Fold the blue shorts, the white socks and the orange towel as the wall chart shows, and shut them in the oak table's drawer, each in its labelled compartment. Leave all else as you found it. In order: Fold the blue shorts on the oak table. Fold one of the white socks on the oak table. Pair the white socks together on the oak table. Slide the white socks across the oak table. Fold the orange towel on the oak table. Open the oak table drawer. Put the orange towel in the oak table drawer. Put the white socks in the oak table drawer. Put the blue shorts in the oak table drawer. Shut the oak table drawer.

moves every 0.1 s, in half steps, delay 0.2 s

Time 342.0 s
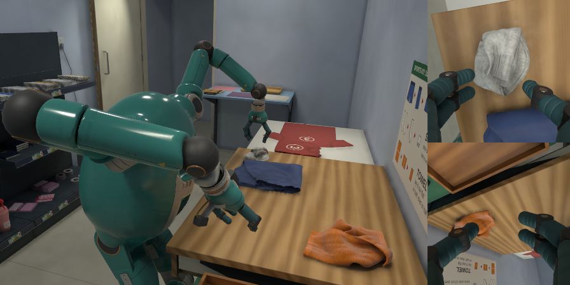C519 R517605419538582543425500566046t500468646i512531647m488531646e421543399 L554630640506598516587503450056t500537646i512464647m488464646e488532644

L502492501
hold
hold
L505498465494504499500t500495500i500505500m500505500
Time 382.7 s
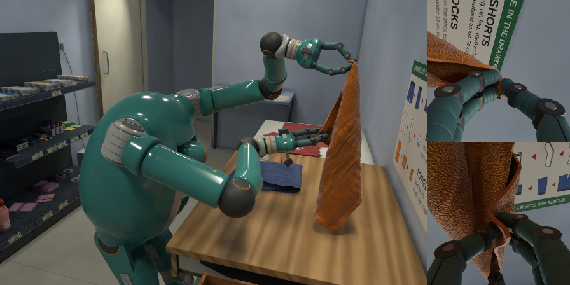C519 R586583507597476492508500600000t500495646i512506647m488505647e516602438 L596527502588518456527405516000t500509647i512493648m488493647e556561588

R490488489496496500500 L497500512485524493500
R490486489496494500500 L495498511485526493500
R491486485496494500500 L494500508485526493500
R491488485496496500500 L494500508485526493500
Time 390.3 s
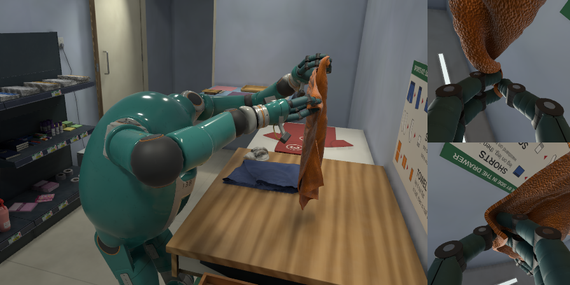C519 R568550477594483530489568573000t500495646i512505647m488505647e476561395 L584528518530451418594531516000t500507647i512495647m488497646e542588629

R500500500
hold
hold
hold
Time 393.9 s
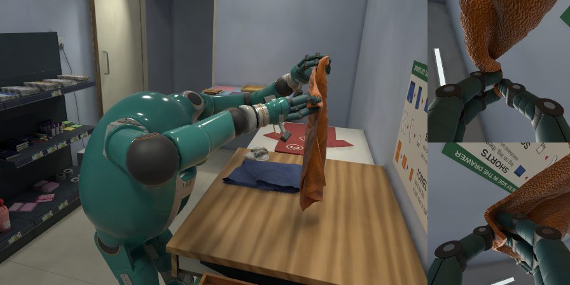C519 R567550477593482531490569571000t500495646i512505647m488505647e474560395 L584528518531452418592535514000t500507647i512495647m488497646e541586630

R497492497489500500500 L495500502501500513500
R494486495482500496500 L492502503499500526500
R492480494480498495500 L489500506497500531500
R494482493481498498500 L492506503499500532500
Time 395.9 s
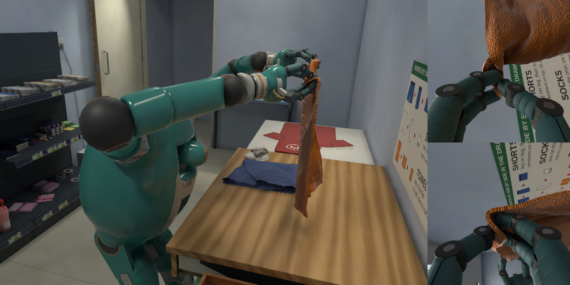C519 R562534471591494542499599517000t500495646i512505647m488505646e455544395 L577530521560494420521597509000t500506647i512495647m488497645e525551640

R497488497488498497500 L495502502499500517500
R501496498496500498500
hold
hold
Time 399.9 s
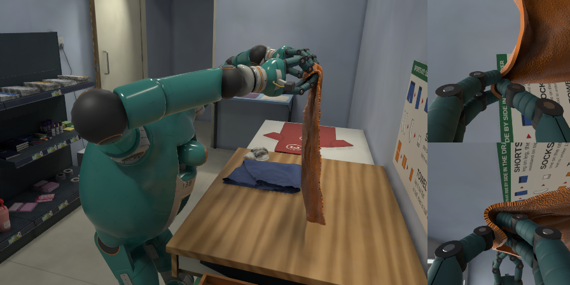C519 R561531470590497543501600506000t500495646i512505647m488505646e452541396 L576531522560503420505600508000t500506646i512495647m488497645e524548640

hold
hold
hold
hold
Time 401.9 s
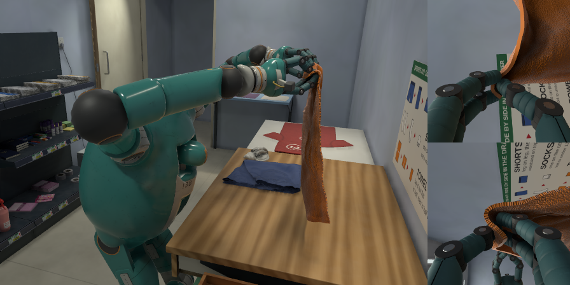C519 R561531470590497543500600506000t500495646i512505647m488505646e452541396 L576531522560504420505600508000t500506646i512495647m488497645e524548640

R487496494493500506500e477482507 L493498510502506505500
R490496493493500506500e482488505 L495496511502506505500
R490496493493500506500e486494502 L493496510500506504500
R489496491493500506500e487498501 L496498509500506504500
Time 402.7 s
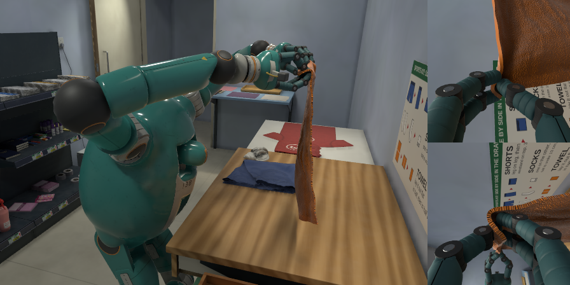C519 R556530466590508542492600497000t500495646i512505647m488505646e445537397 L573530525553508415499600509000t500506646i512495647m488497645e519548643

hold
hold
L499500502
hold
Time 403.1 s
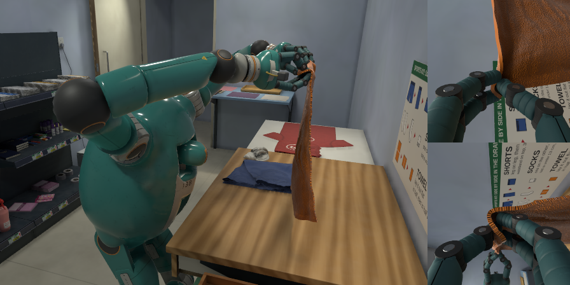C519 R556530466590509542492600496000t500495646i512505647m488505646e444537397 L573530525552509415498600509000t500506646i512495647m488497645e519548643

hold
hold
hold
hold
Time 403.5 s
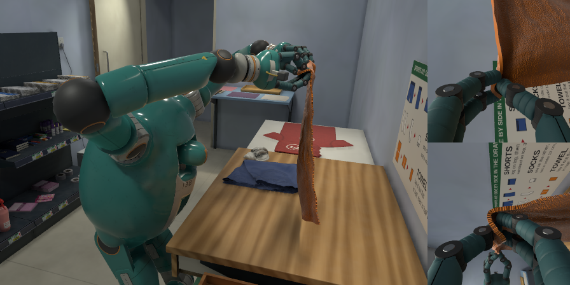C519 R556530466590509542492600496000t500495646i512505647m488505646e444537397 L573530526552509415499600509000t500506646i512495647m488497645e518548643

hold
hold
hold
hold
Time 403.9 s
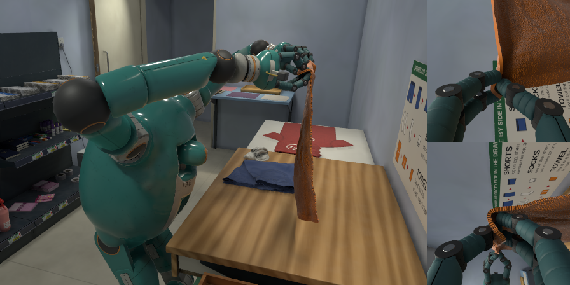C519 R556530466590509542492600496000t500495646i512505647m488505646e444537397 L573530526552509415499600509000t500506646i512495647m488497645e518548643

hold
hold
hold
hold
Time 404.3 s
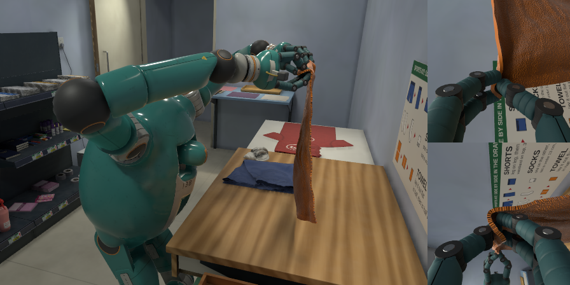C519 R556530466590509542492600496000t500495646i512505647m488505646e444537397 L573530526552509415499600509000t500506646i512495647m488497645e518548643

hold
hold
hold
hold
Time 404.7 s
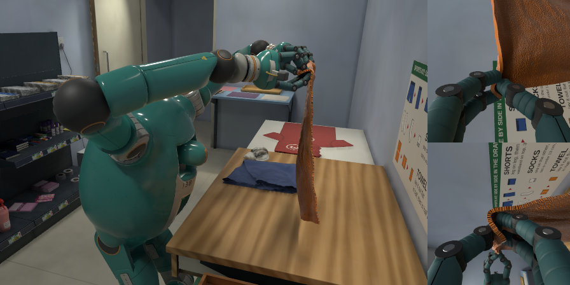C519 R556530466590509542492600496000t500495646i512505647m488505646e444537397 L573530526552509415499600509000t500506646i512495647m488497645e518548643

hold
hold
hold
hold
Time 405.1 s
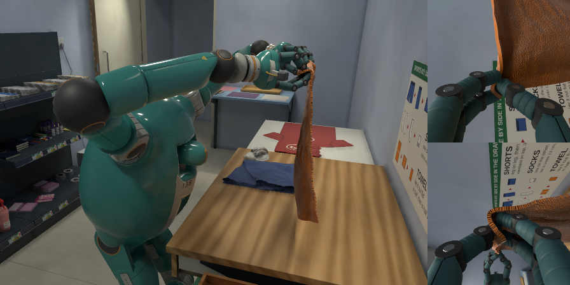C519 R556530466590509542492600496000t500495646i512505647m488505646e444537397 L573530526552509415499600509000t500506646i512495647m488497645e518548643

hold
hold
hold
hold
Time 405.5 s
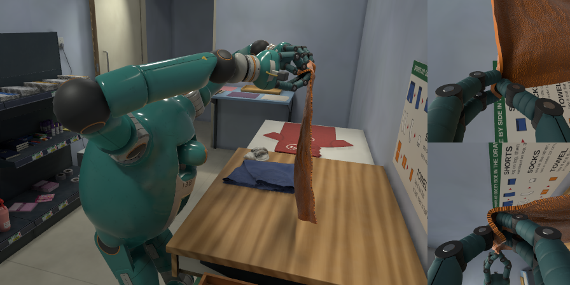C519 R556530466590509542492600496000t500495646i512505647m488505646e444537397 L573530526552509415499600509000t500506646i512495647m488497645e518548643

hold
hold
B499500500
B491500500
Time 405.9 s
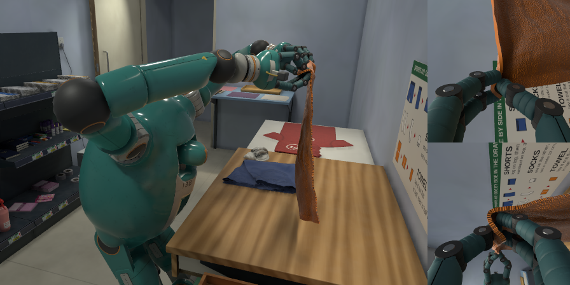C519 R556530466590509542492600496000t500495646i512505647m488505646e444537397 L573530526552509415499600509000t500506646i512495647m488497645e518548643

B476500500
B461500500
B450501500
B447501500
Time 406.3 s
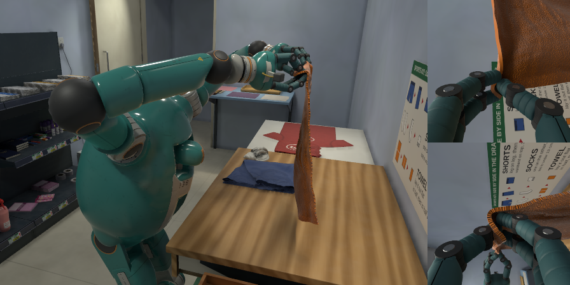C519 R552531468590510542491600496000t500495646i512505647m488505646e440537398 L569531527552509415498600509000t500506646i512495647m488497645e514548644

R499500502 B450500500
B461500500
B477500500
hold
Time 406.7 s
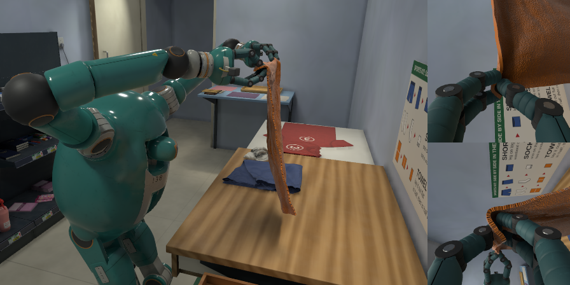C519 R530529474590509542492600496000t500495646i512505647m488505646e420537405 L547529534552508415499600509000t500506646i512495647m488497645e494548651

hold
hold
hold
hold
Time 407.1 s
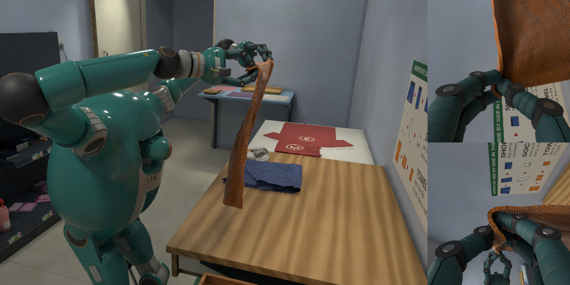C519 R526530476590509542492600496000t500495646i512505647m488505646e414537406 L543530535552509415498600509000t500506646i512495647m488497645e488548652

hold
hold
hold
hold
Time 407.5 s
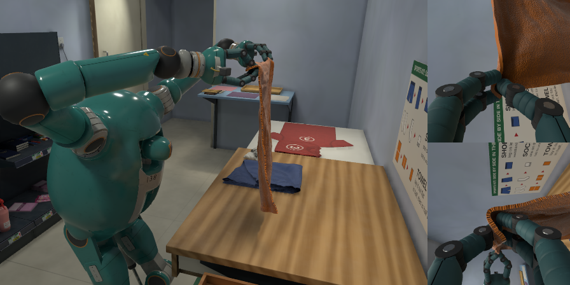C519 R525529476590509542492600496000t500495646i512505647m488505646e414537406 L543529535552508415499600509000t500506646i512495647m488497645e488548652

hold
hold
hold
R500502500 L500500500
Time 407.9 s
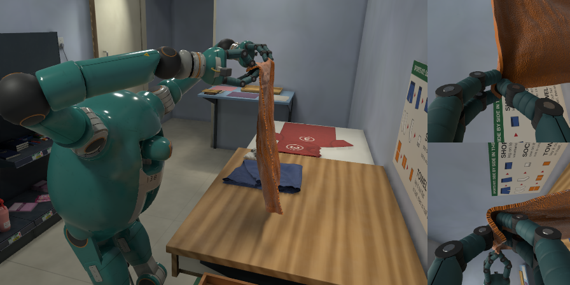C519 R526530476590509542492600496000t500495646i512505647m488505646e414537406 L543530535552509415499600509000t500506646i512495647m488497645e488548652

R488502503500498500500 L489500504500502500500
R476500505501496498500 L477502507497504501500
R469498506501494498500 L470502508497506501500
R471502507501494498500 L470502508497506501500
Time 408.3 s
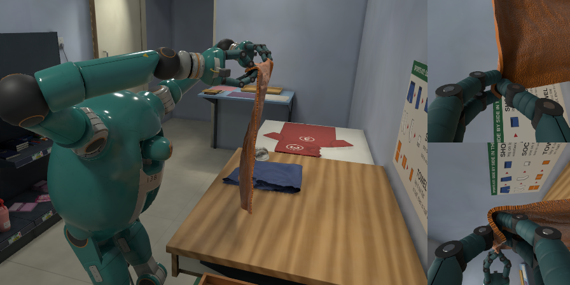C519 R525530476590509543492600496000t500495646i512505647m488505646e414538406 L542530535552509415498600509000t500506646i512495647m488497645e488548653

R471502507501494498500 L474502508497506501500
R471502507501494498500 L474502508497506501500
R471500507501494498500 L473500507497506501500
R471502507501494498500 L471500507497506501500
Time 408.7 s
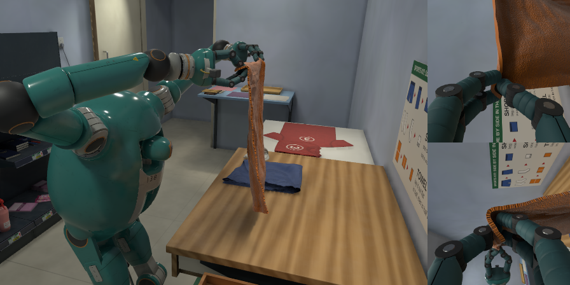C519 R517530477588507547494600497000t500495646i512505647m488505646e409541405 L535530537548507412498600507000t500506646i512495647m488497645e483549656

R471502507501494498500 L472500509497506501500
R473502507501494498500 L474502508497506501500
R482500505 L484502506
hold
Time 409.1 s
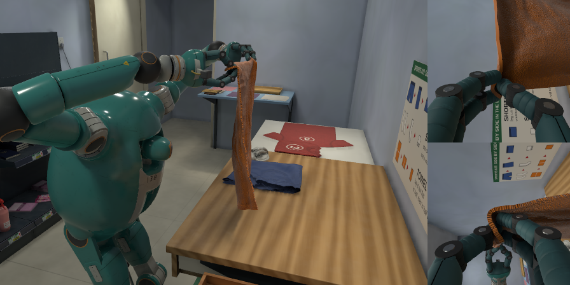C519 R511530479586506551495600497000t500495646i512505647m488505646e405544403 L529530539544505410498600505000t500506646i512495647m488497645e479550658

L500500500
hold
hold
hold
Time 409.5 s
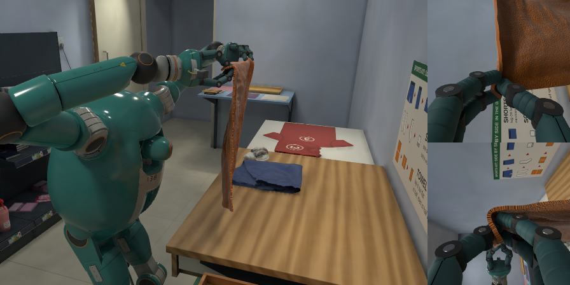C519 R510530479585505552495600497000t500495646i512505647m488505646e404545403 L528530539543505410498600504000t500506646i512495647m488497645e477550659

hold
hold
hold
hold
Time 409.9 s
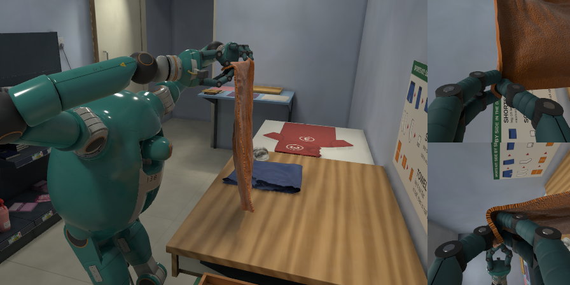C519 R510530479585505552495600497000t500495646i512505647m488505646e404545403 L528530539543505410498600504000t500506646i512495647m488497645e477550659

hold
hold
hold
hold
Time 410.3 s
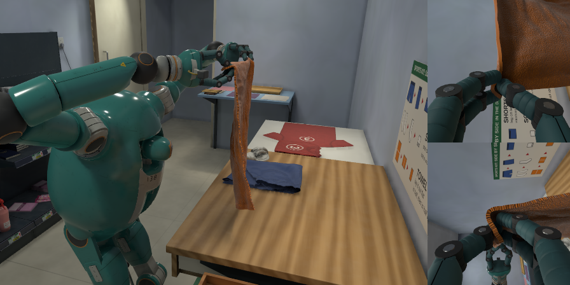C519 R510530479585505552495600497000t500495646i512505647m488505646e404545403 L528530539543505410498600504000t500506646i512495647m488497645e477550659

hold
hold
hold
hold
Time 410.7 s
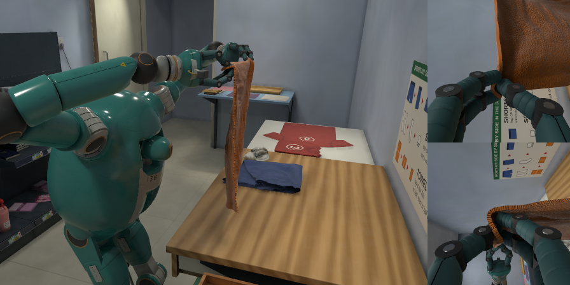C519 R510530479585505552495600497000t500495646i512505647m488505646e404545403 L528530539543505410498600504000t500506646i512495647m488497645e477550659

hold
hold
hold
hold
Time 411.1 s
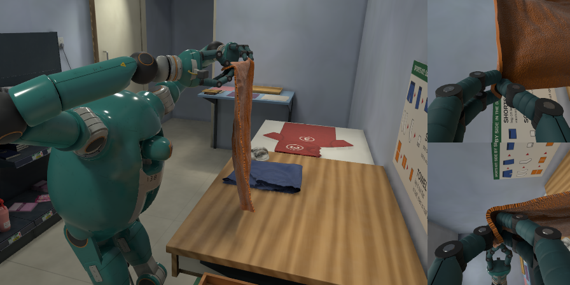C519 R510530479585505552495600497000t500495646i512505647m488505646e404545403 L528530539543505410498600504000t500506646i512495647m488497645e477550659

hold
hold
hold
hold
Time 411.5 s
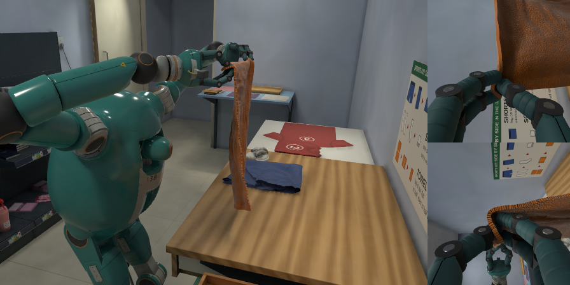C519 R510530479585505552495600497000t500495646i512505647m488505646e404545403 L528530539543505410498600504000t500506646i512495647m488497645e477550659

hold
hold
hold
hold
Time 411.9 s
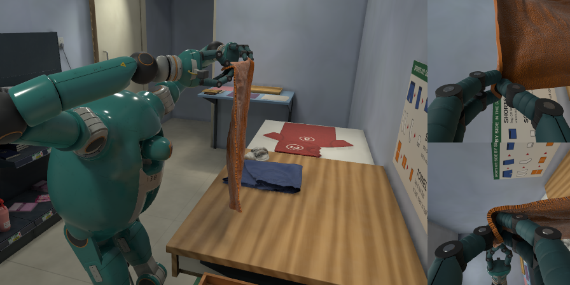C519 R510530479585505552495600497000t500495646i512505647m488505646e404545403 L528530539543505410498600504000t500506646i512495647m488497645e477550659

hold
hold
hold
hold
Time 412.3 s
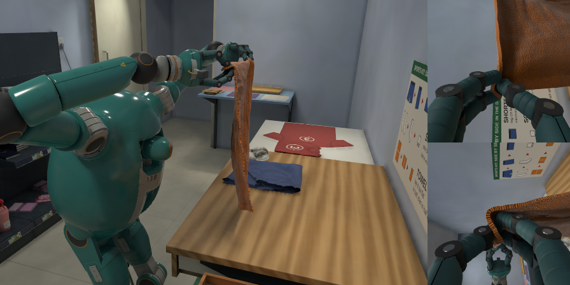C519 R510530479585505552495600497000t500495646i512505647m488505646e404545403 L528530539543505410498600504000t500506646i512495647m488497645e477550659

hold
hold
hold
hold
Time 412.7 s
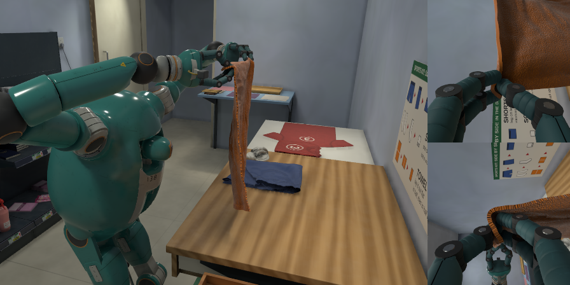C519 R510530479585505552495600497000t500495646i512505647m488505646e404545403 L528530539543505410498600504000t500506646i512495647m488497645e477550659

hold
hold
hold
hold
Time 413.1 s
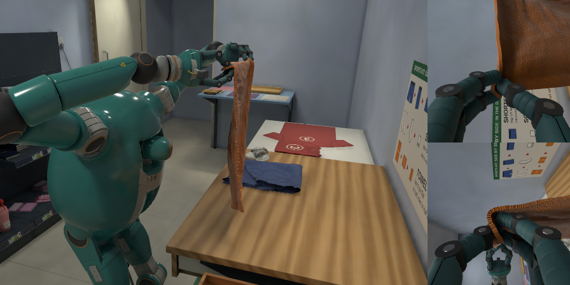C519 R510530479585505552495600497000t500495646i512505647m488505646e404545403 L528530539543505410498600504000t500506646i512495647m488497645e477550659

hold
hold
hold
hold
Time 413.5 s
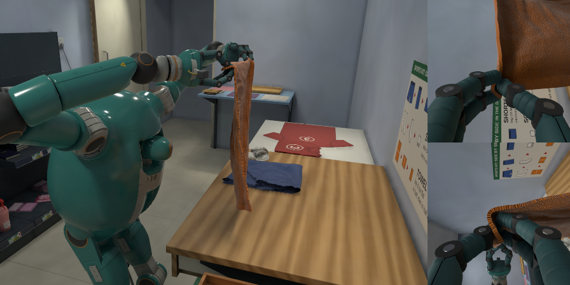C519 R510530479585505552495600497000t500495646i512505647m488505646e404545403 L528530539543505410498600504000t500506646i512495647m488497645e477550659

R500516500 L500516500502500501500
R500532500499500502500 L500530500
R500538500 L500538500502500501500
R501534498497500501500 L501536498
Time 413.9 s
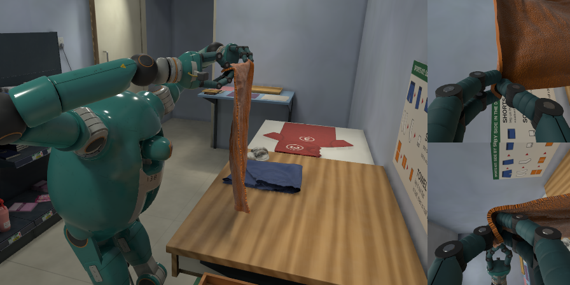C519 R510533479585506552495600497000t500495646i512505647m488505646e404545403 L528533539543506410497600505000t500506646i512495647m488497645e477550659

R511530496497500503500 L511530496504500502500
R520526494 L520524494
R527524493498500504500 L527522493504498502500
R527522493498502504500 L527522493
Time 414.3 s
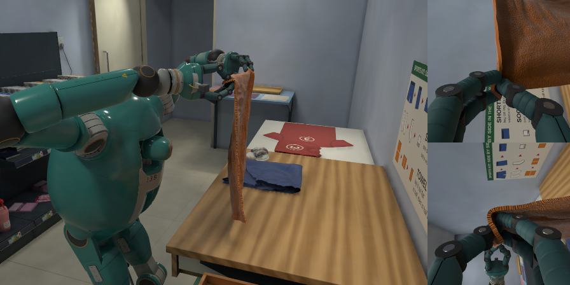C519 R511540479585508552494600496000t500495646i512505647m488505646e403547403 L529539539543508410497600507000t500506646i512495647m488497645e476551660

R526520492 L526520492504498502500
R523520493499502502500 L524520491
R524522491498502504500 L525524494504498502500
R526524492498502505500 L525524494504498502500
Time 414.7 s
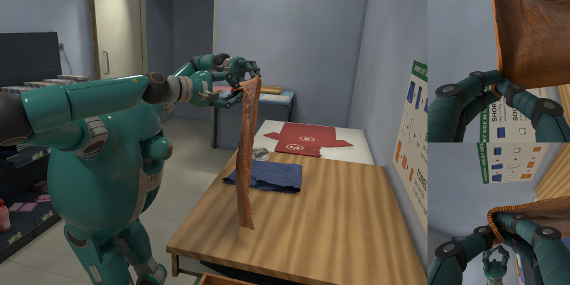C519 R517544477586510551492600495000t500495646i512505647m488505646e407546403 L535544537544510411496599509000t500506646i512495647m488497645e480551658

R525526494498502505500 L525524494504498502500
R525524494498502504500 L525524494505498502500
R523524493497502503500 L524524491505498502500
R524524491497502503500 L526524492503498503500
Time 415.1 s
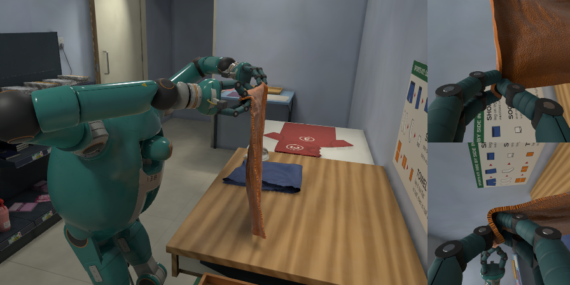C519 R522550476586513549488599494000t500495646i512505647m488505646e411544403 L540550535545513412494599512000t500506646i512495647m488497645e484552656

R524524491498502504500 L525524494503498503500
R525524494498504505500 L525524494504496502500
R525524494 L523524493504496502500
R526524492498502504500 L523524493505498502500
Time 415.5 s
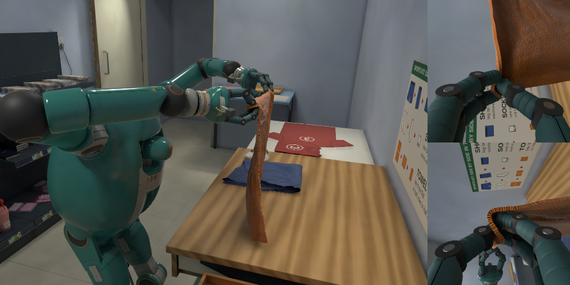C519 R527554474586516548486599492000t500495646i512505647m488505646e415544403 L545554534546516412492599514000t500506646i512495647m488497645e489552654

R524524491498502504500 L526524492505498502500
R523524493498502505500 L526524492504498502500e515496487
R523524493498502505500 L525524494504498502500e514498489
R523524493498502504500 L523522493504498502500
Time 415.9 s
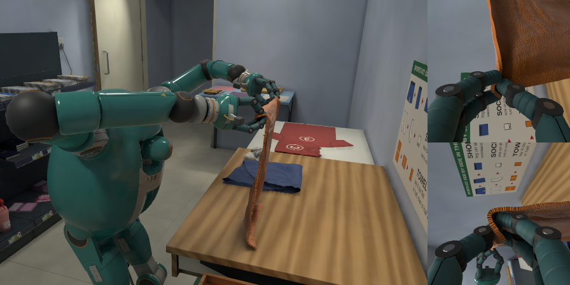C519 R533560472587520546482598491000t500495646i512505647m488505646e420544403 L551560532547520414490598518000t500506646i512495647m488497645e493554652

R526528492498502504500 L525526494505498502500
R526524492497502503500 L523522493505498502500
R523524493496502505500 L525524494
R521522492 L523524493504498502500
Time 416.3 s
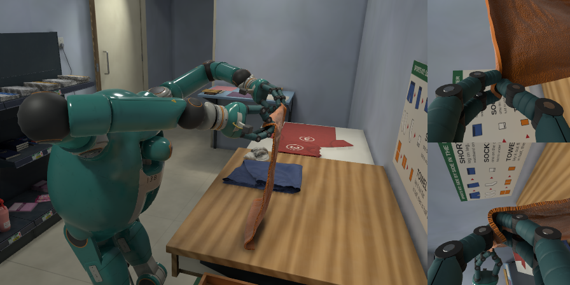C519 R538566471586523545479597490000t500495646i512505647m488505646e425545404 L556566530548524415489597521000t500506646i512495647m488497645e496554649

R515514496499502502500 L515514496
L504504500502498501500
L499500502
hold
